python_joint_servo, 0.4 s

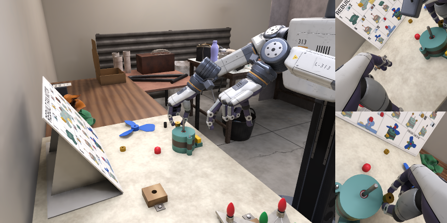R joints 54 33 -57 107 25 -98 71, 587 -154 83, 3 -1 -100, 95 -32 3, 10, tips 14 29 125, 15 65 126, 7 44 69, -10 40 61, -22 40 55. L joints 80 39 -76 117 55 -80 57, 528 73 162, 0 0 -100, -94 34 0, 96, tips 15 11 123, 24 -104 125, 6 -104 125, -10 -40 66, -21 -39 60. Torso joints 666. Base. Camera 942 578 462, -36 -85 -38, -92 40 -2
right.servo_j([0.948, 0.572, -1.000, 1.872, 0.443, -1.714, 1.246])
right.gripper.move(0.010)
right.move_thumb(0.014, 0.029, 0.125)
right.move_index(0.015, 0.065, 0.126)
right.move_middle(0.007, 0.044, 0.069)
right.move_ring(-0.010, 0.040, 0.061)
right.move_little(-0.022, 0.040, 0.055)
left.servo_j([1.392, 0.682, -1.328, 2.042, 0.967, -1.388, 0.990])
left.gripper.move(0.096)
left.move_thumb(0.015, 0.011, 0.123)
left.move_index(0.024, -0.104, 0.125)
left.move_middle(0.006, -0.104, 0.125)
left.move_ring(-0.010, -0.040, 0.066)
left.move_little(-0.021, -0.039, 0.060)
torso.move(0.666)
base.move(0.000, 0.000, 0.000)

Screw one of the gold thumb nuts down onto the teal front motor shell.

right.servo_j([0.967, 0.765, -0.986, 1.840, 0.903, -1.201, 0.424])
right.gripper.move(0.015)
right.move_thumb(0.015, 0.026, 0.125)
right.move_index(0.015, 0.069, 0.126)
right.move_middle(0.006, 0.043, 0.073)
right.move_ring(-0.010, 0.040, 0.063)
right.move_little(-0.022, 0.040, 0.057)
left.move_index(0.024, -0.105, 0.125)
